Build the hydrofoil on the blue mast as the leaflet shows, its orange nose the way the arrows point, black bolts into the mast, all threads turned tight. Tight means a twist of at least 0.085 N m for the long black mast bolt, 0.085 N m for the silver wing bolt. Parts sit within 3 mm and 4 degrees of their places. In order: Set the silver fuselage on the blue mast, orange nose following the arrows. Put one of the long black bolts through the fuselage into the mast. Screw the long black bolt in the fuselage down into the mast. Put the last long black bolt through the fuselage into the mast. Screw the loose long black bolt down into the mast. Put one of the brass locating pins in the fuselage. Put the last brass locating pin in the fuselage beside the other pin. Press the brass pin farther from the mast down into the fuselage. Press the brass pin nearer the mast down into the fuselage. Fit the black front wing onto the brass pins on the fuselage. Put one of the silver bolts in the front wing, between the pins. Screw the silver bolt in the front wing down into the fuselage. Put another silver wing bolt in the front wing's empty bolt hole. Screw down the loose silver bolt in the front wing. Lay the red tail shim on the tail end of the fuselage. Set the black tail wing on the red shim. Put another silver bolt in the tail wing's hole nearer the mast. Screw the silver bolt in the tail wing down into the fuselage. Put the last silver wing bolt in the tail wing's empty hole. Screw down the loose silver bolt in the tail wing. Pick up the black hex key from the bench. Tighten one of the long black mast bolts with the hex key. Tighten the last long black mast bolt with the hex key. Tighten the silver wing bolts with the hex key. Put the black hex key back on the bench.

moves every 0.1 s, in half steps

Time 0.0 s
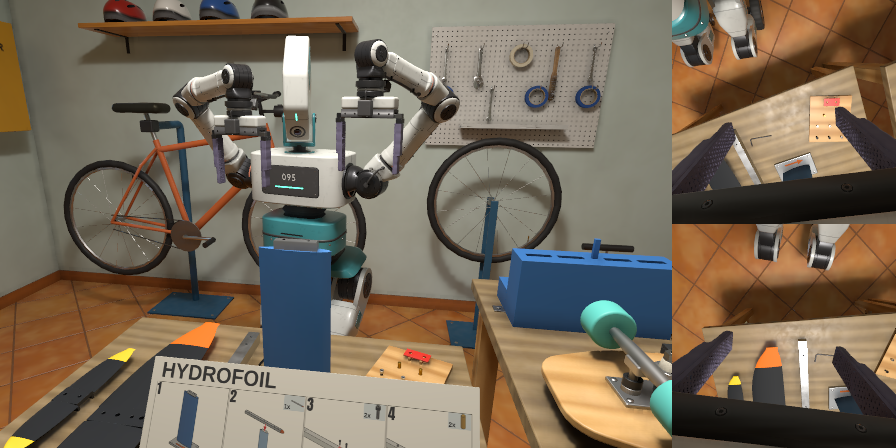C516 R439549518500600500593500463128e390495573 L520537502500600501593500463128e573496549

hold
R500496500 L500496500
R500488500e500488500 L500488500e500488500
R500476500e500474500 L500476500e500474500
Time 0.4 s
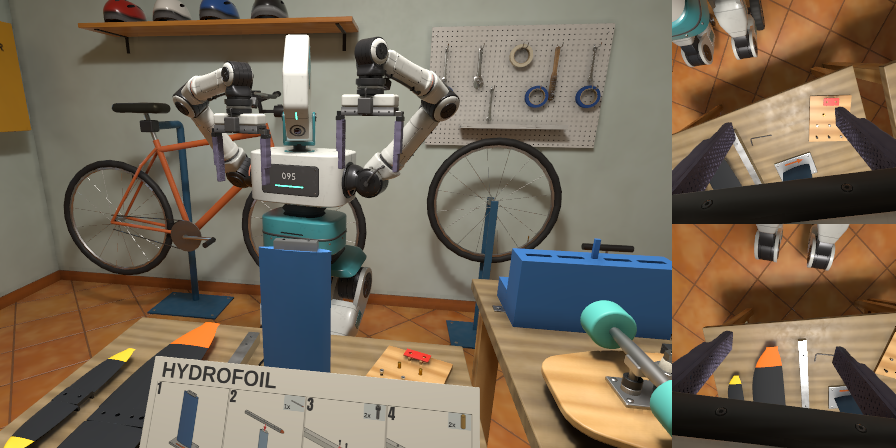C516 R439547518500600500593500463128e390494573 L520535502500600501593500463128e573495549

R500466500e500462500 L500466500e502464501
R500456500e500458500 L500456500e500458500
R500448500e502456501 L500448500e496454501
R500448500e502458501 L500448500e496456501
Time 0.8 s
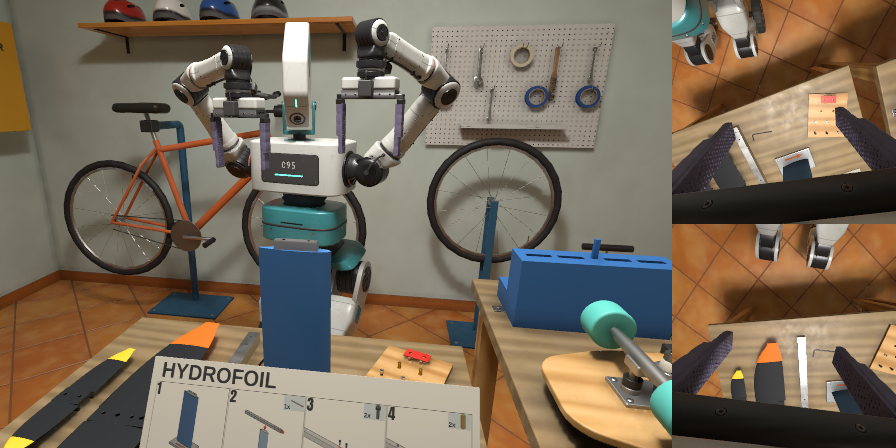C516 R439537518500600500593500463128e390485574 L520525502500600500593500463128e572486549

R500458500e500460500 L500458500e500460500
R500462500e500460500 L500462500e500460500
R500460500e500460500 L500462500e500460500
R500458500e500460500 L500458500e500460500
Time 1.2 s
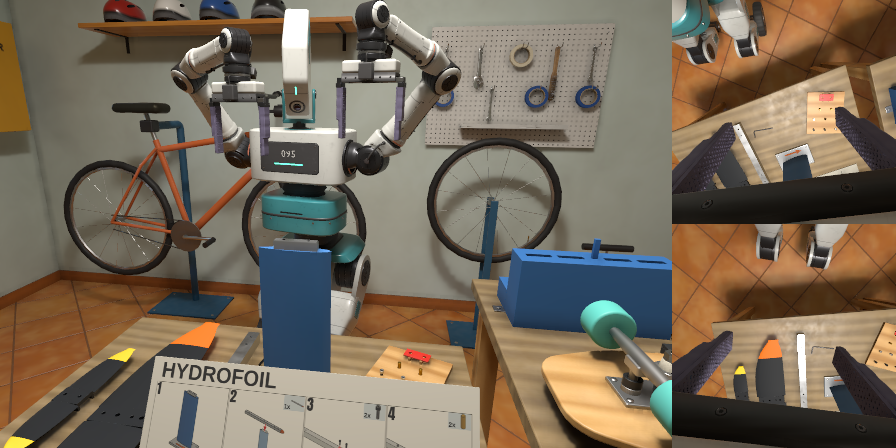C516 R439528518500600500593500463128e390476574 L520516502500600501593500463128e572477549

R500462500e500460500 L500460500e500460500
R500462500e500460500 L500460500e500460500
R500462500e500460500 L500464500e502460501
R500458500e500460500 L500460500e500460500
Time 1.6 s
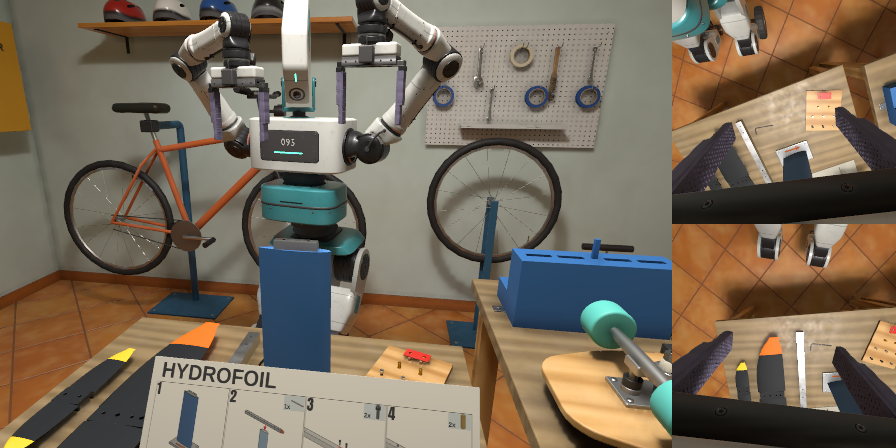C516 R439519518500600500593500463128e390468574 L520508502500600501593500463128e572468549

R500460500e500460500 L500460500e500460500
R500462500e500460500 L500462500e502460501
R500462500e500460500 L500462500e502460501
R500460500e500460500 L500460500e500460500
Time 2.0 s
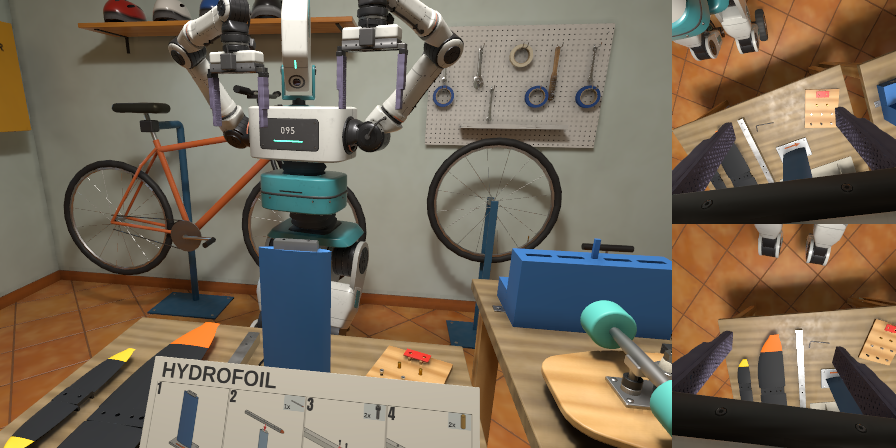C516 R439510518500600500593500463128e390459574 L520499502500600501593500463128e572459549

R500462500e498460499 L500460500e500460500
R500466500e498460499 L500466500e504462499
R500478500e496466499 L500478500e506470500
R500490500 L500490500
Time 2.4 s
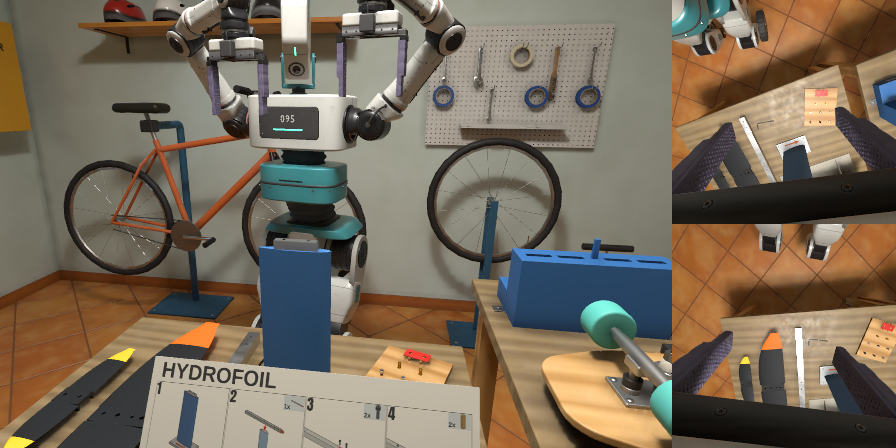C516 R439504518500600500593500463128e390450573 L520493502500600501593500463128e573451549

hold
hold
hold
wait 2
L502500499
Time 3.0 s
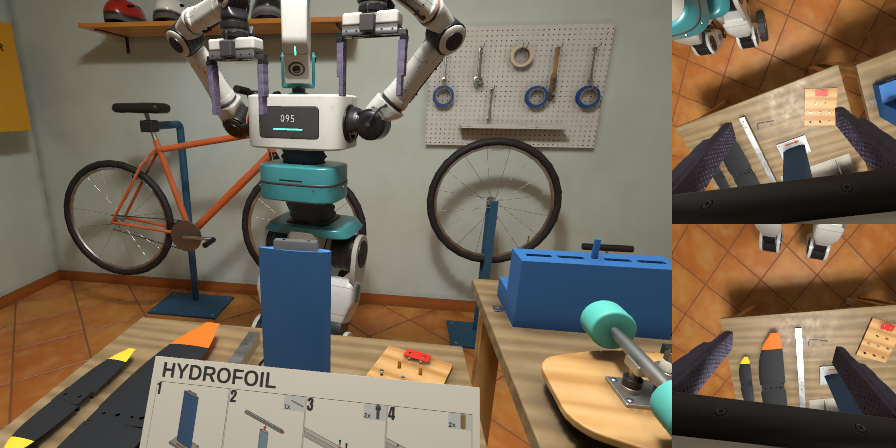C516 R439504518500600500593500463128e390450573 L520493502500600501593500463128e573451549

L507500498499496502500
L514498496498490501500
L522498494497484503500
L529498492496480505500
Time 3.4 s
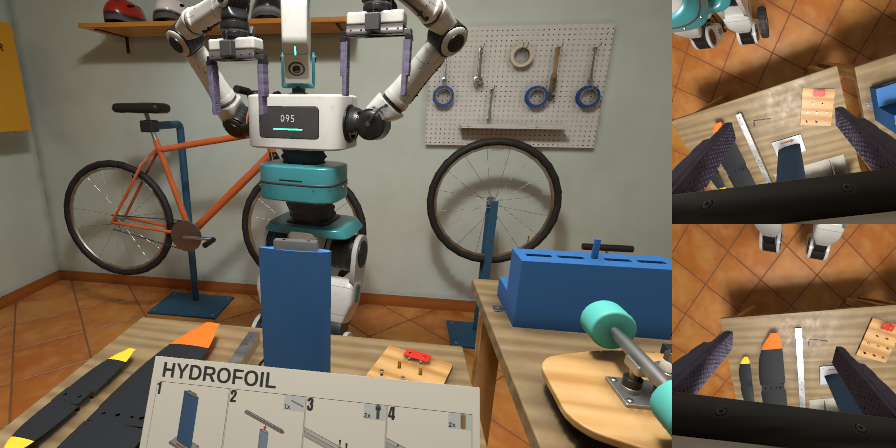C516 R439504518500600500593500463128e390450573 L523492501498600499595501470128e575452550

L538500490495474505500e525512522
L546502490494470507500e528516526
L551504489495466509500e532522526
L557508489497460510500
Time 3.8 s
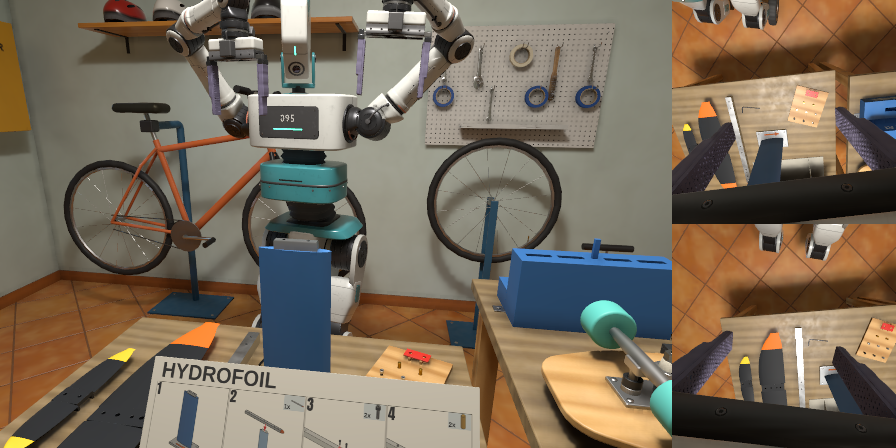C516 R439504518500600500593500463128e390450573 L532493499493600495599506491128e581456555

L562512486497456512500
L561518488496456513500
L561524488498454514500
L561532488502452515500e537548523
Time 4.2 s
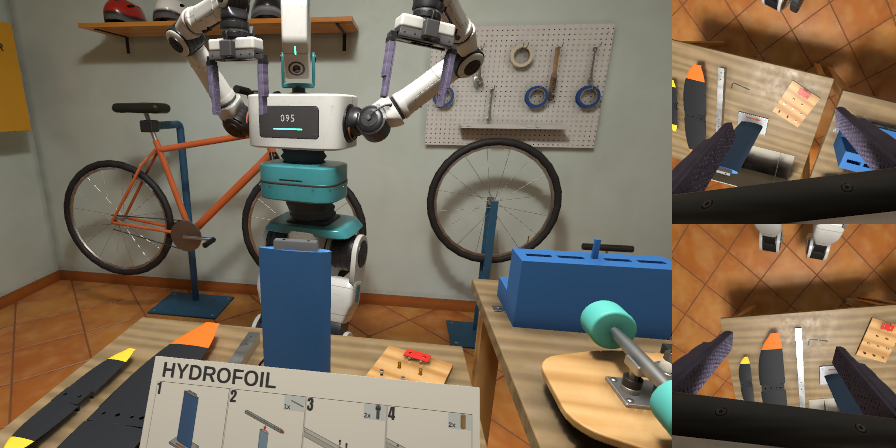C516 R439504518500600500593500463128e390450573 L546497496485598489595517525128e591466559

L558538487503452518500e534552518
L550544485505452518500e534558512
L542552483507454519500e532564503
L533556480510456517500e528564495
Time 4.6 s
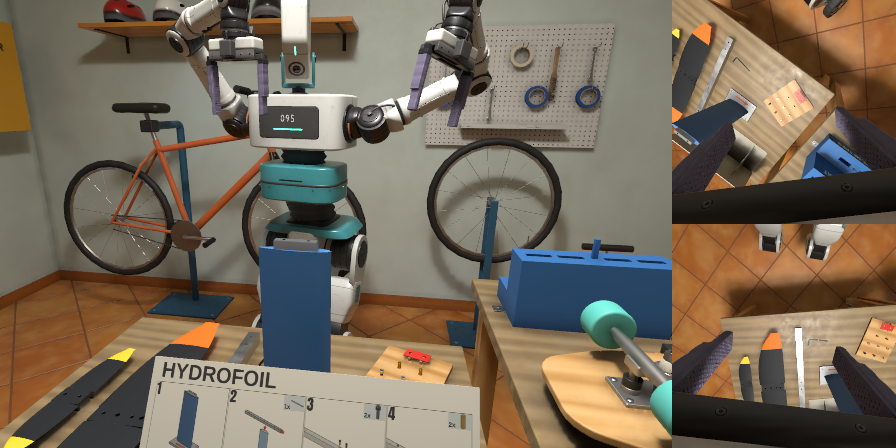C516 R439504518500600500593500463128e390450573 L557507493476596486577528557128e599480562

L520560479512458516500e524568488
L509562475512460516500e520568481
L497560472513462514500e514564473
L486558469513464512500e508560465
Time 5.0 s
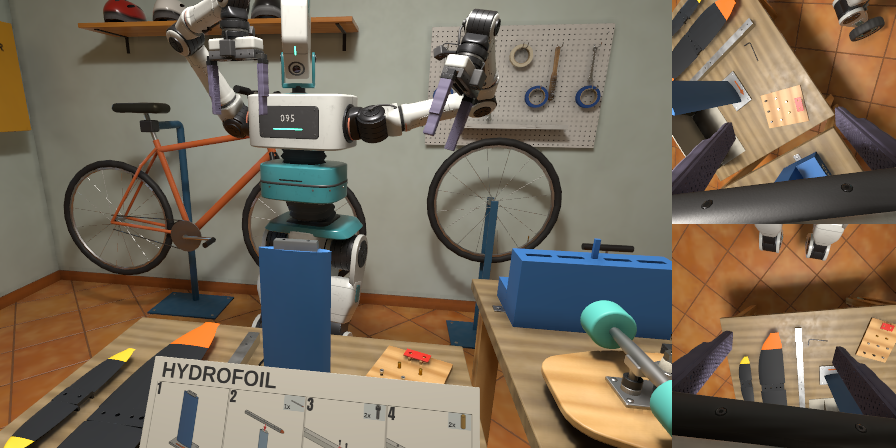C516 R439504518500600500593500463128e390450574 L559520487468594486552530580128e603494558

L474556468514468510500e503558459
L464548467512470508500e497550451
L458542465511472505500e492544446
L453534466510476503500e488532447
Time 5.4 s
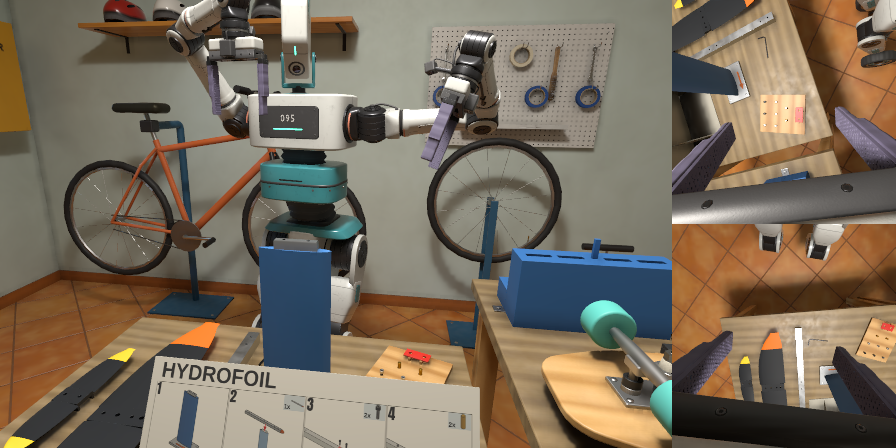C516 R439504518500600500593500463128e390450574 L552531480465593487530524592128e603505548

L450528465508478500500e485520448
L447520467507478498500
L448514469504478495500
L452508470500478492500e477502450
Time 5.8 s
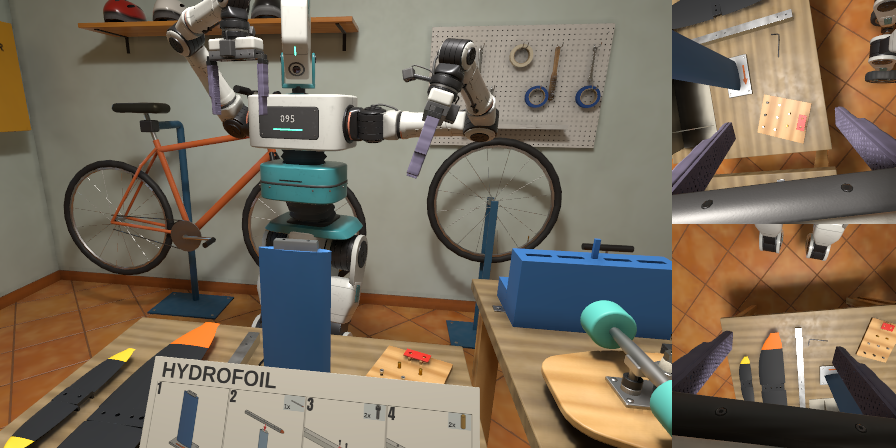C516 R439504518500600500593500463128e390450574 L541536473469594487514518597128e598509536

Re498496499 L456502471498480491500e478488459
L460496472496482493500e476478466
L461490470494480490500e476472466
L464486473493480490500
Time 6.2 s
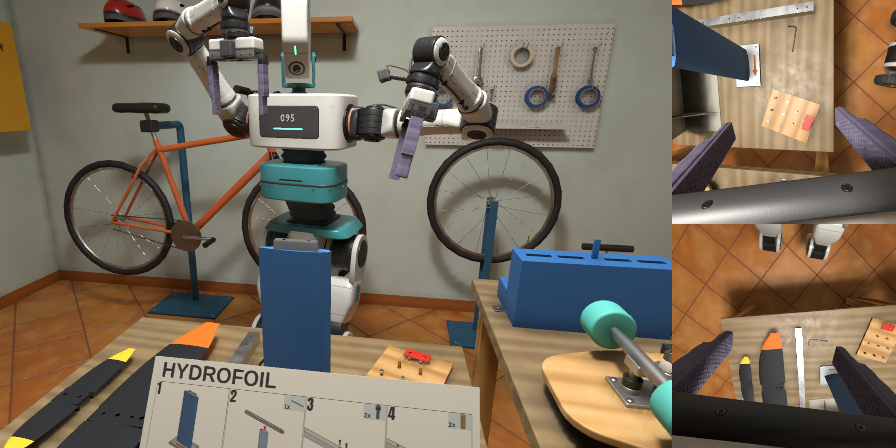C516 R439504518500600500593500463128e390450573 L532535467478596481502520598128e594505528

L473486478493482490500
L481486480492484492500e483474481
L484486483491484493500e487472488
L487486486491486493500e488476490
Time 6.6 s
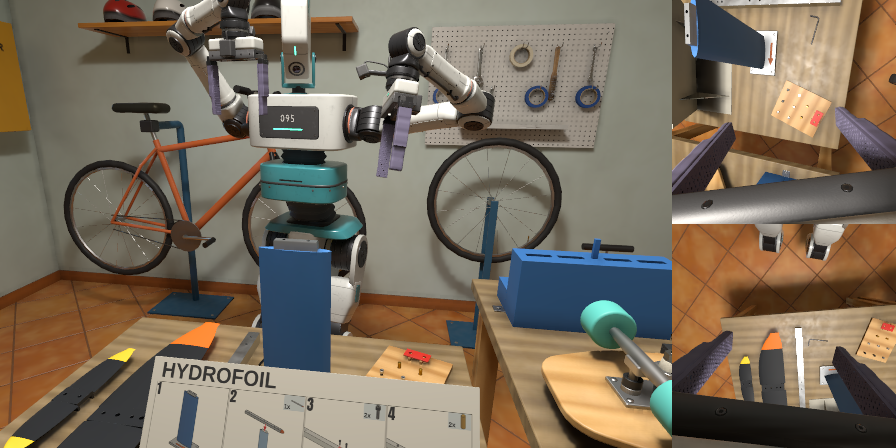C516 R439504518500600500593500463128e390450573 L527532462487595473490526596128e589500523

L491488487491490493500e488480490
L493488488493492496500e491484493
L496490493495492496500e493484496
L497492495497494497500
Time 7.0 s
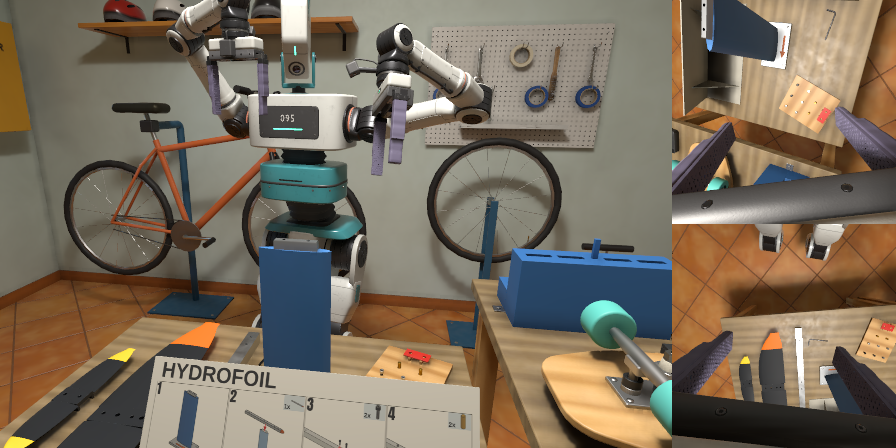C516 R439504518500600500593500463128e390450573 L525530460493594468484531594128e587496521

hold
L501498498498498499500
hold
L500500500
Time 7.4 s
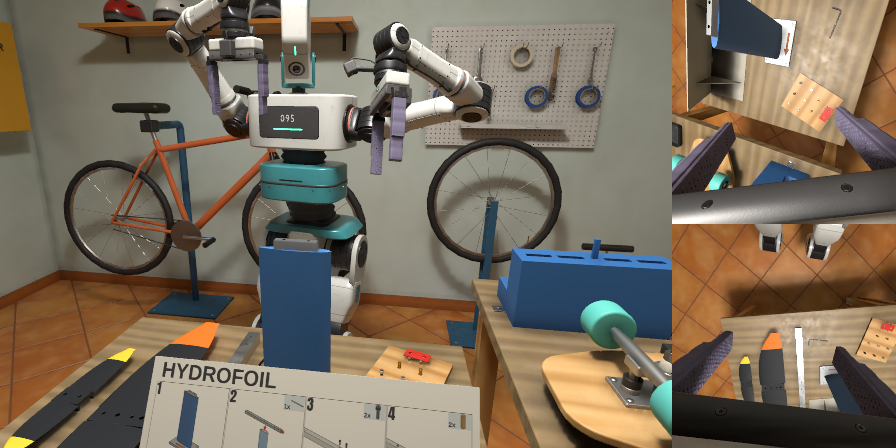C516 R439504518500600500593500463128e390450573 L525529460495594466483533593128e587495521

hold
hold
B500500506
B500500516
B500500529
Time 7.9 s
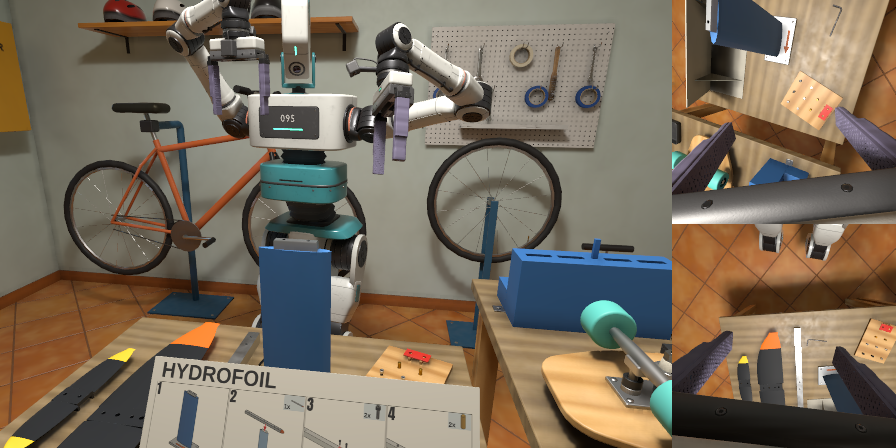C516 R440504517500600500594500465128e390450572 L528529461495594466481533593128e588495523

R502500499 L502500501 B500500540
L504500501 B500500551
B500500560
R502500501 B500500567
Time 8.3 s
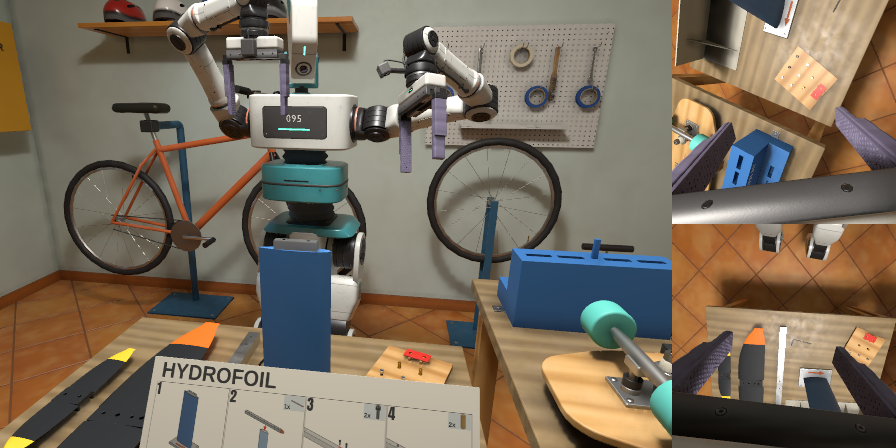C516 R454504513500600500598500479128e396450559 L549529470500594466468533589128e599495541

B500500572
B500500576
L502500501 B500500577
B500500576
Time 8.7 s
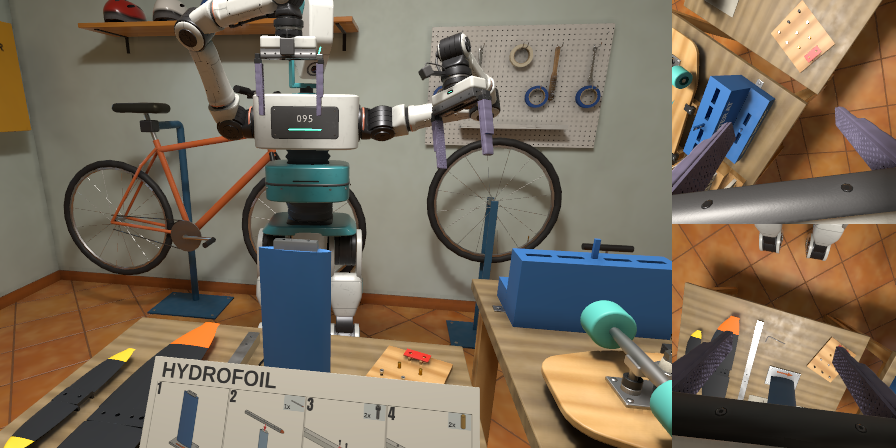C516 R475504510500600500600500502128e408450542 L577529490508594466449533579128e610495570

B500500572
B500500567
L498500499 B500500560
B500500552
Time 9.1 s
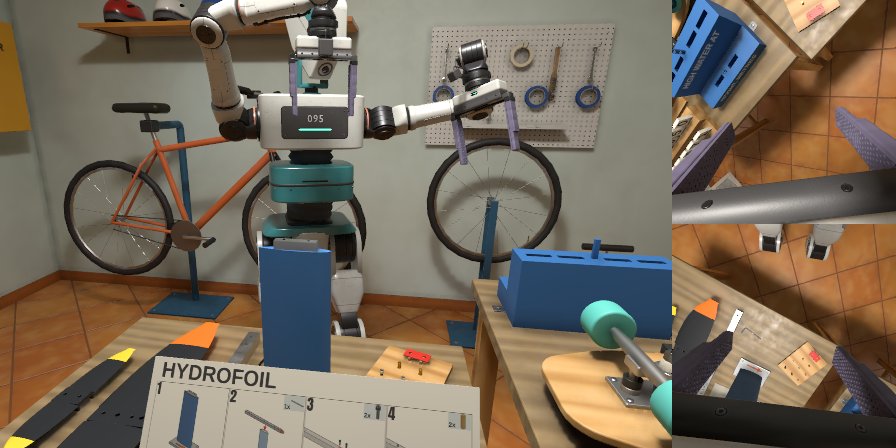C516 R494504511500600500598500522128e422450529 L598529513515594469433533567128e614495598

B500500542
L498500499 B500500530
R498500499 B500500518
L499500498 B502500507
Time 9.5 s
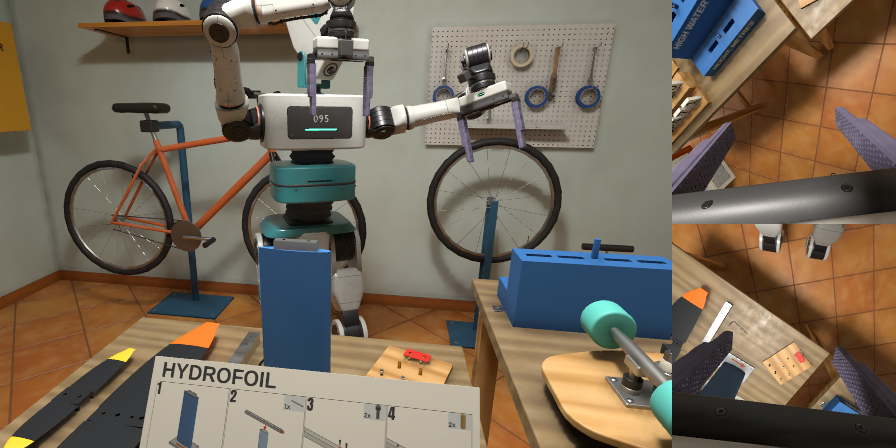C516 R503504514500600500595500532128e430450524 L607529525518594470427533560128e614495611

L499500498 B510500504
R499500498 B523500509
B537501516
B549501522
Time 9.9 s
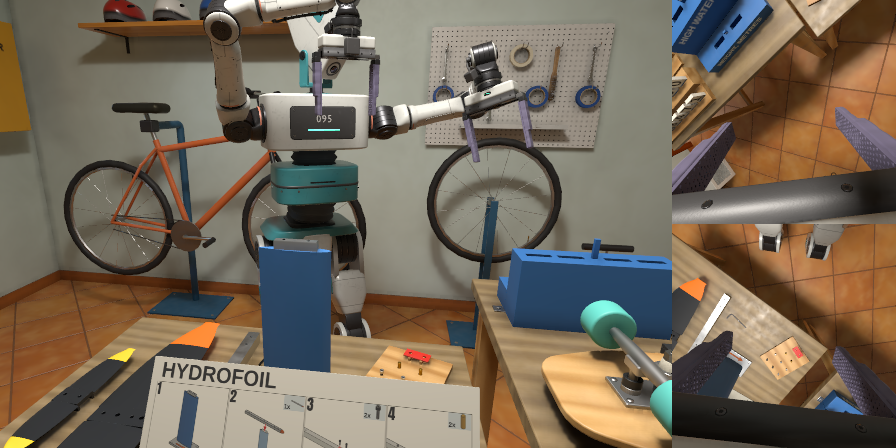C516 R508504506500600500594500534128e434450515 L611529520519594471426533558128e617495606

B556501525
R502502499 B560501527
B559502526
B554501524
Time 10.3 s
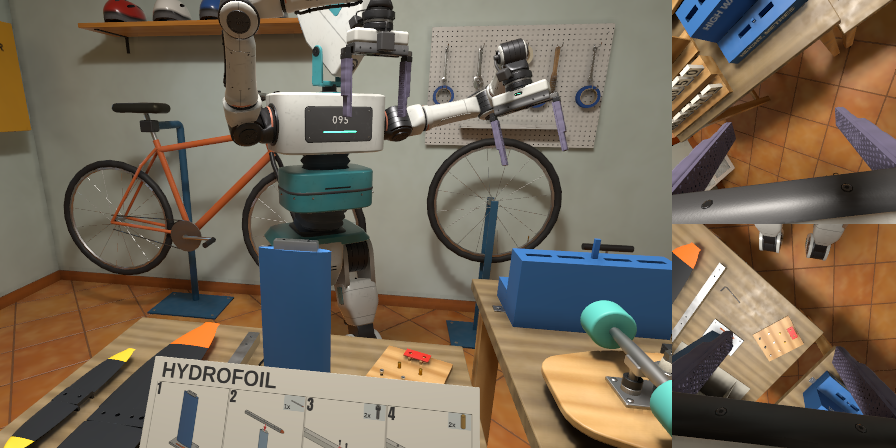C516 R524504485500600500591500541128e451450488 L626529507521594473421533552128e625495594

B545501520
B534501516
R497498503 B521500510
R497498503
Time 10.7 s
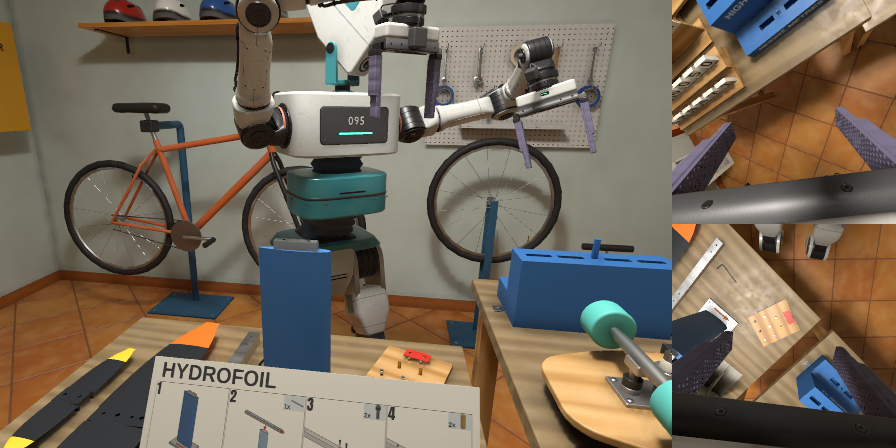C516 R536504472500600500589500546128e462450472 L637529499522594474419532548128e631495586

hold
hold
L500500500
hold
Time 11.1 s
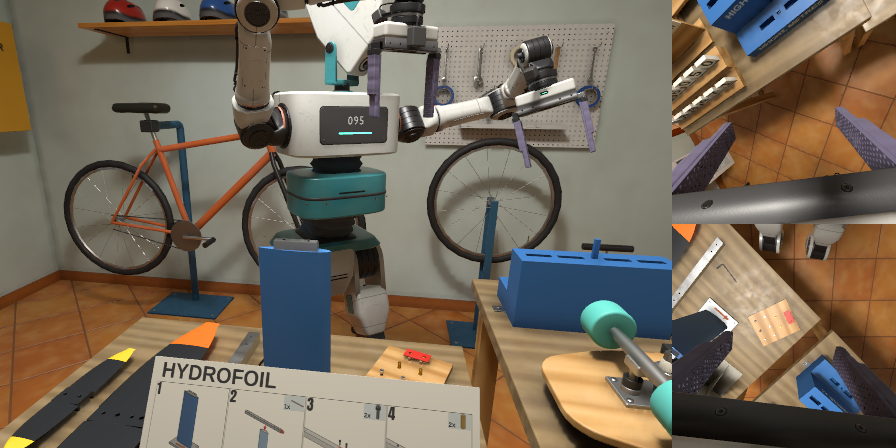C516 R535504473500600500589500546128e461450472 L636529500522594474419533548128e630495586

hold
hold
hold
hold
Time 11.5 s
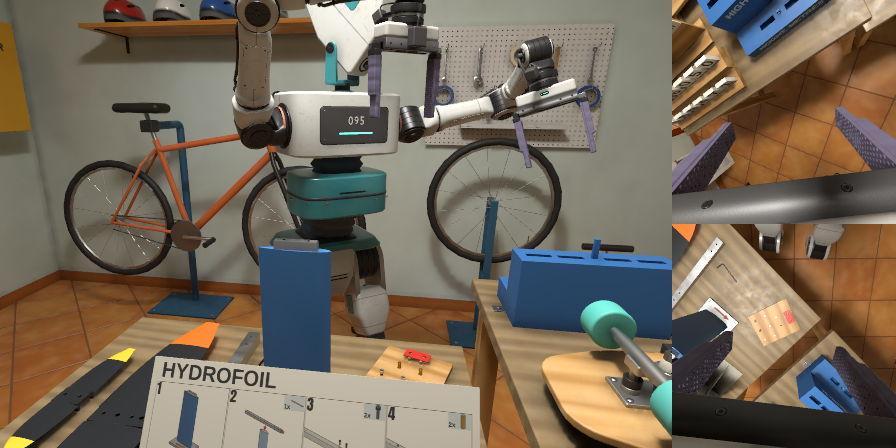C516 R535504472500600500589500546128e461450472 L636529500522594474419533548128e630495586

R476512483500494494460
R450524465499490487460
R425536448501486482460e383532457
R416542437500484477500e366546460
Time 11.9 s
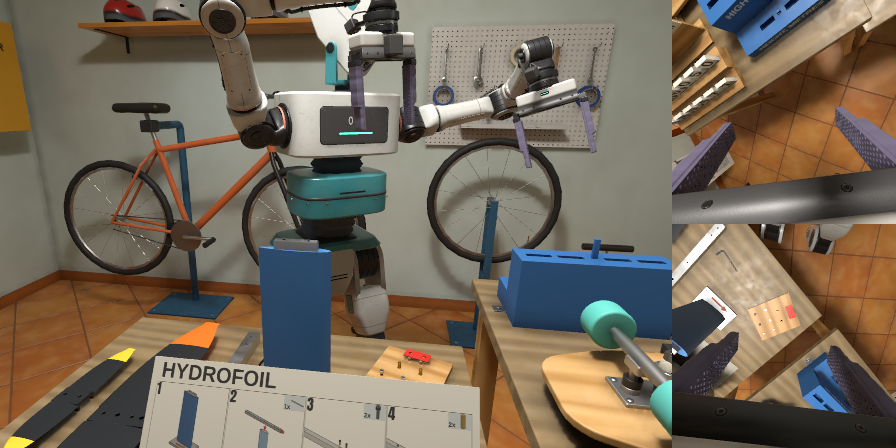C516 R523510464511599500584491553103e446454466 L636529499522594474419533548128e630495586

R411546433498486477460e362562468
R410546435497490481466e369572480
R411548433497498482500e377578493
R411550432499506483500e386582506
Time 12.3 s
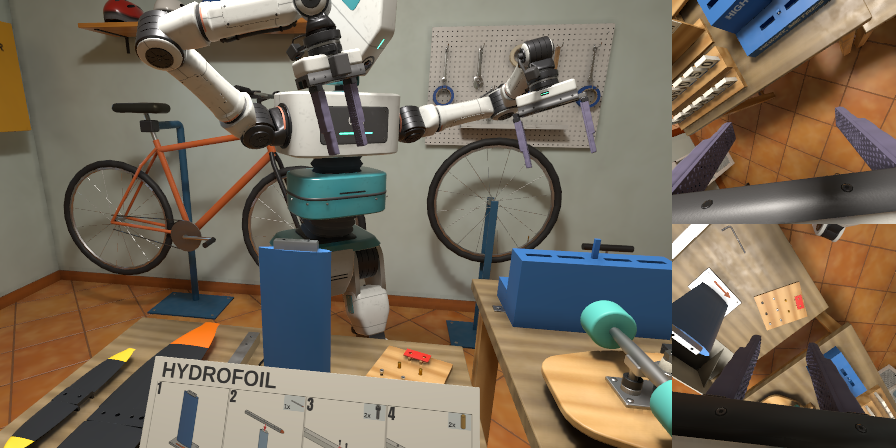C516 R504520449527596499579478558058e417469461 L636529499522594474419533548128e630495586

R414552430500516485500e398582515
R414554430501526488500e413580521
R416558429505542491500e428574526
R419562427508556494500e442566528
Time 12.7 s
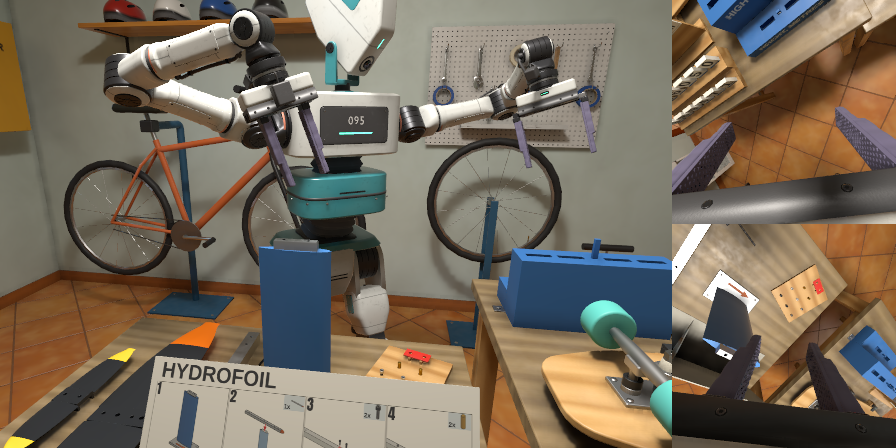C516 R486533434535593494588469536058e397487465 L636529500522594474419533548128e630495586

R426564430511570497500e458554524
R433564434515580498500e470542519
R441562442515584498500
R450558449513584497500
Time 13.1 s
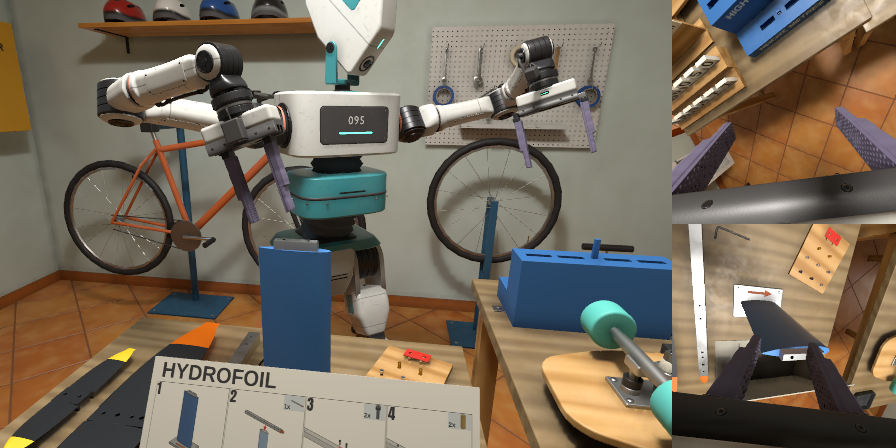C516 R472547420531594485591466477058e389498470 L636529499522594474419533548128e630495586

R454558456514584496500
R459558462514586496500
R460558466514586494500
R462558471514586494500
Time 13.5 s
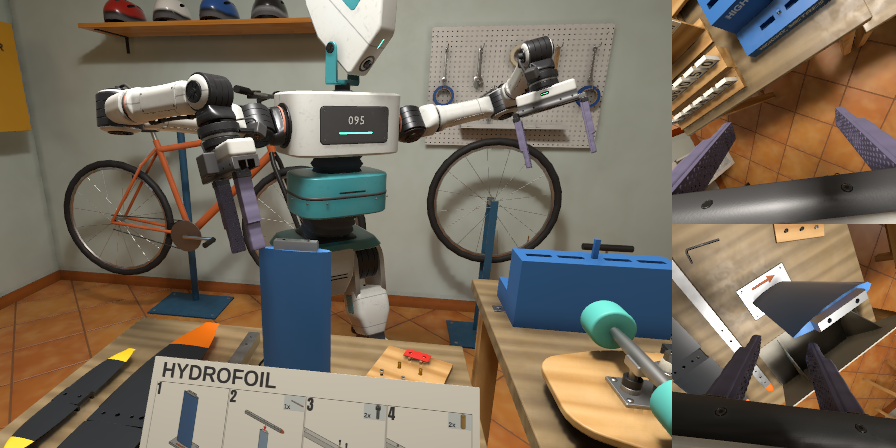C516 R463559412523595478557468424058e387502471 L636529499522594474419533548128e630495586

R463562477515586492500
R464568482515584492500
R463572485515584492500
R463574490515586492500
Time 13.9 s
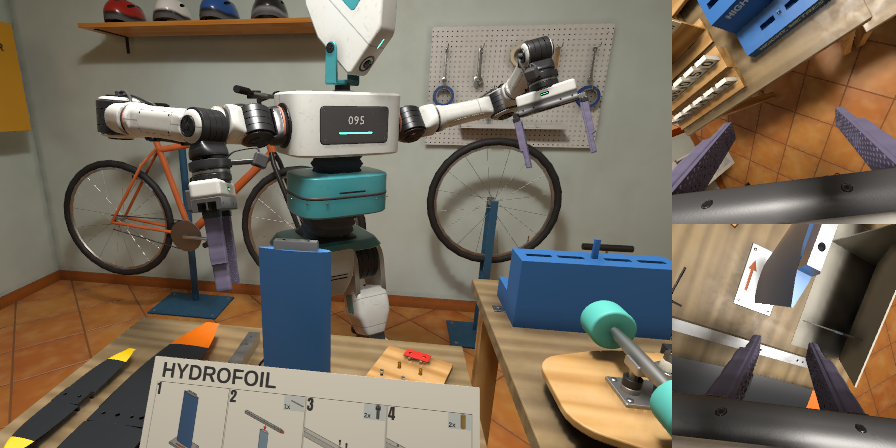C516 R455575408514596477498477403058e387505471 L636529499522594474419533548128e630495586

R464580496517586492500
R464584502517584492500
R465586507516584494500
R466588509516584494500e511518484
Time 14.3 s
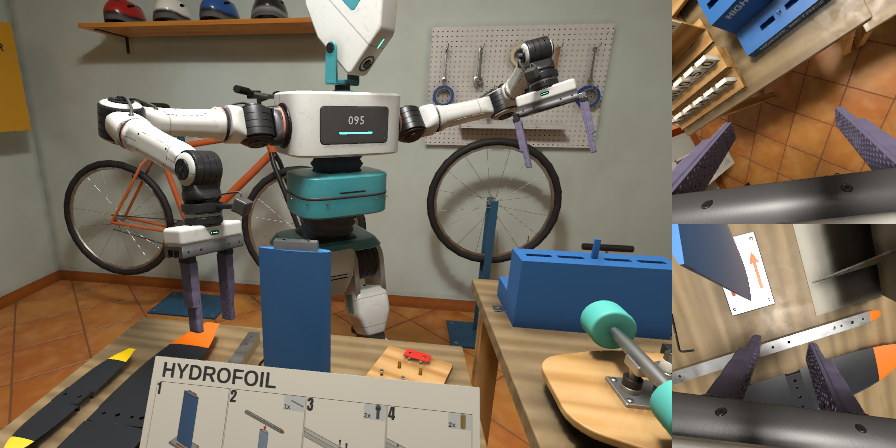C516 R447593409506599484439491421058e388507469 L636529500522594474419533548128e630495586

R468592510516584496500e514520481
R468594510518584497500
R472592511516584496500
R474590511513584497500
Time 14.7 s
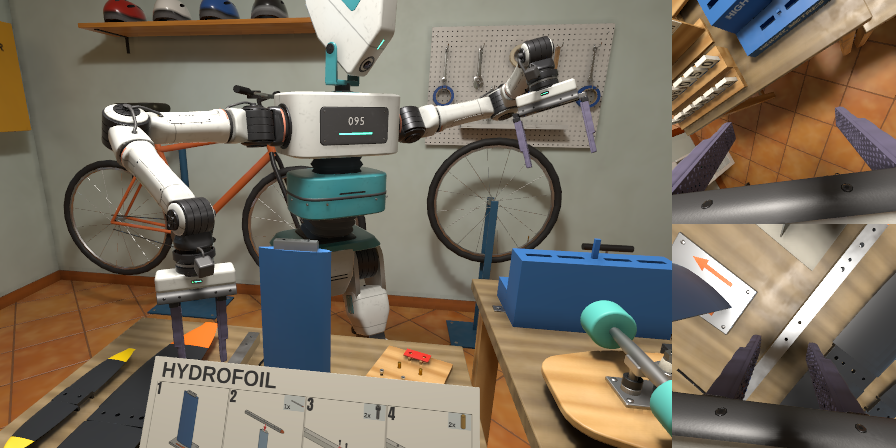C516 R440614411501600495404500472058e393511464 L636529499522594474419533548128e630495586

R479582509510574501500e524526480
R486568506508562500500
R491544504504542499500
R496522501502524501500
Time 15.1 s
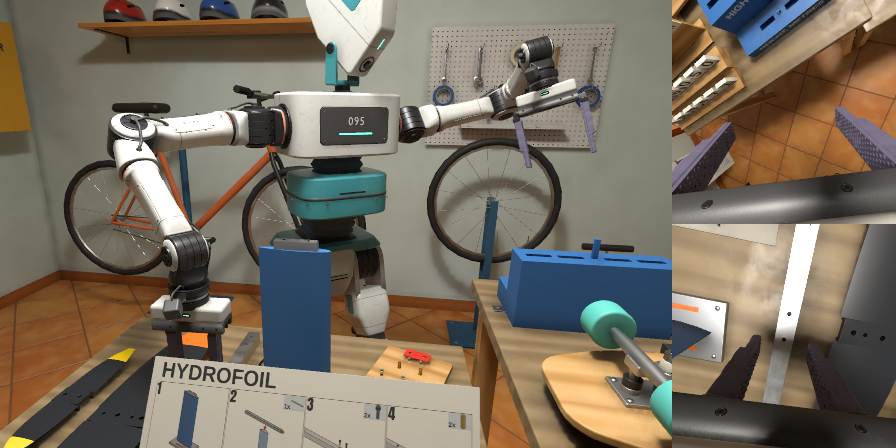C516 R437626413500600500401500512058e397515460 L636529499522594474419533548128e630495586

R498510501
R500504500500502500500
hold
R500498500
R500500500
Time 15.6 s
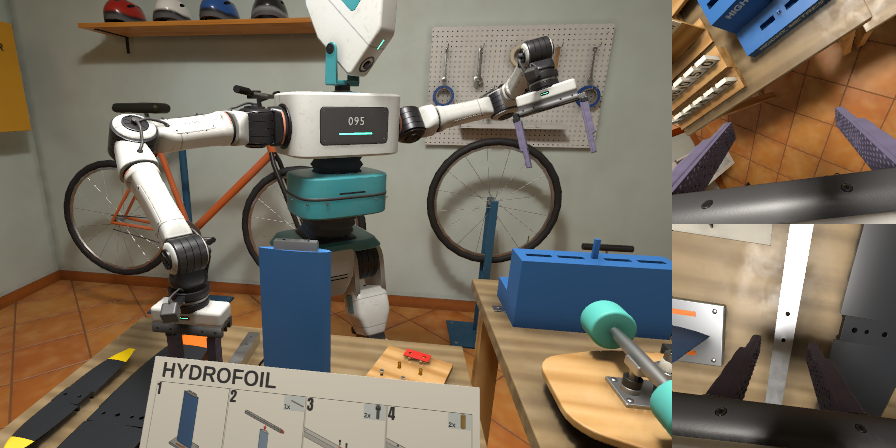C516 R437627413500600500401500515058e398516459 L636529499522594474419533548128e630495586

R500516500
R501532498
R499542498
R501546498
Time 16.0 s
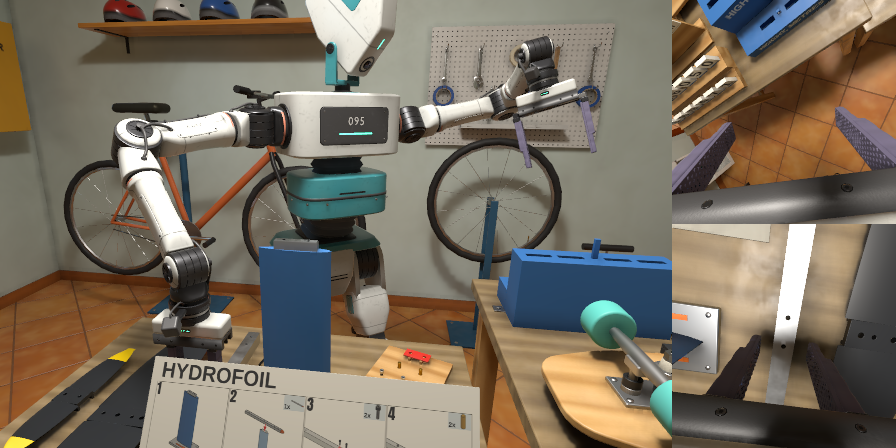C516 R437634412500600500401500515058e400518457 L636529499522594474419533548128e630495586

R500542500
R500536500
R500532500
R500528500
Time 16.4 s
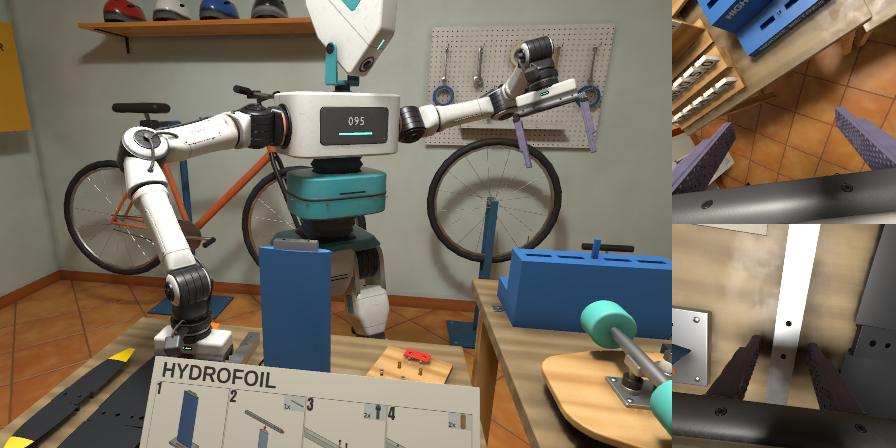C516 R437642412500600500401500515058e404522455 L636529499522594474419533548128e630495586

R500522500
R501512498
R500506500
hold
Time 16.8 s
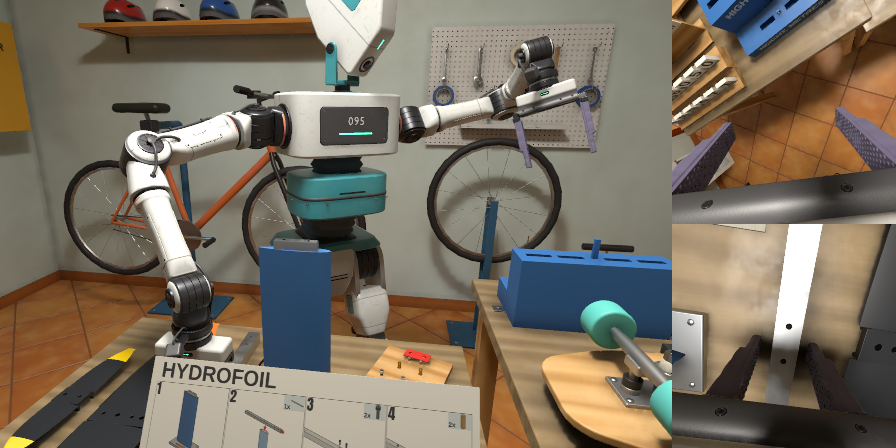C516 R437645412500600500401500515058e405524455 L636529499522594474419533548128e630495586

hold
R500498500500500500460
R500498500500500500460
R500500500500500500460
hold
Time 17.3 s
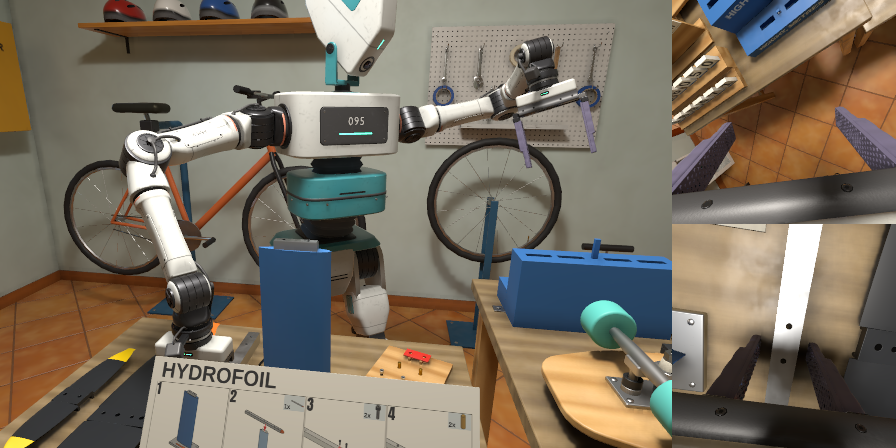C516 R437645412500600500401500515058e405524455 L636529499522594474419533548128e630495586

hold
hold
R500500500500500500460
R500500500500500500490
R500500500500500500490
R500500500500500500490
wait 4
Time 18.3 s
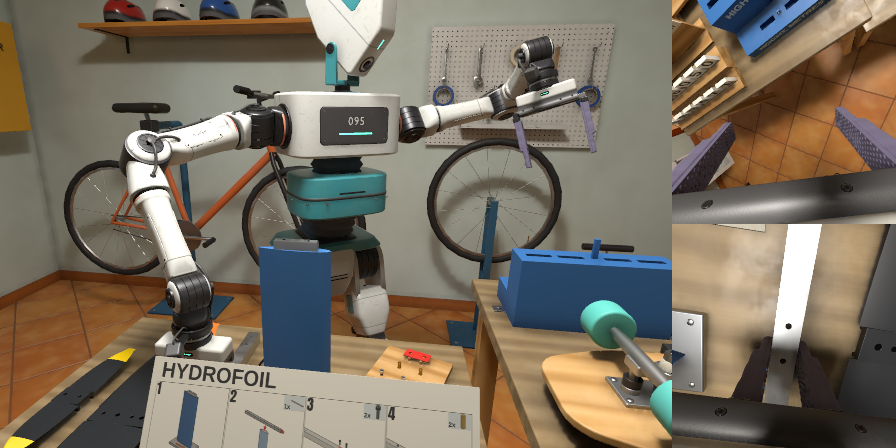C516 R437645412500600500401500515030e405524455 L636529499522594474419533548128e630495586

R500486500
R500472500
R503452497
R502440499
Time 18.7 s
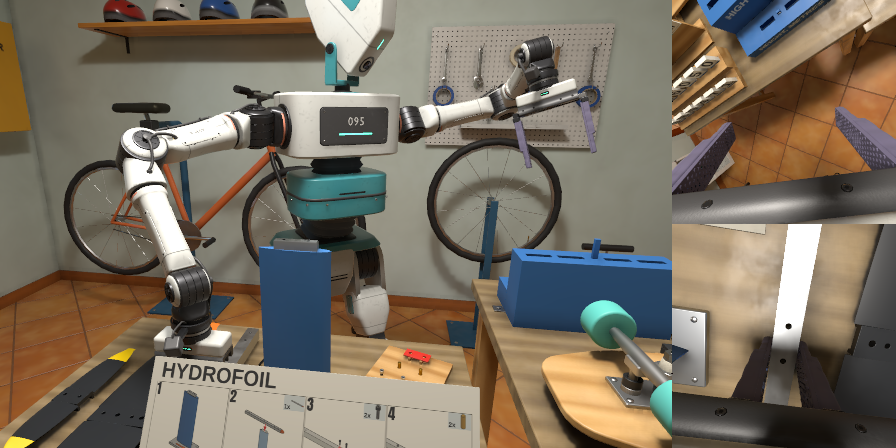C516 R437641412500600500401500515030e403522456 L636529499522594474419533548128e630495586

R497416495500500500500
R490402493500496500500e464460525
R482394484500492500500
R474392480500488500500
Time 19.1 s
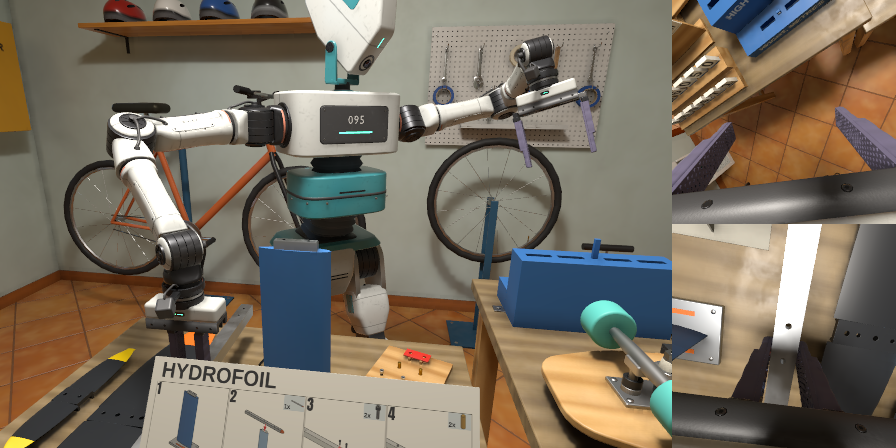C516 R435622411500600500401500511030e396514461 L636529499522594474419533548128e630495586

R471390477500486500500
R469390477498484499500
R470390475498482499500
R473390476498478499500
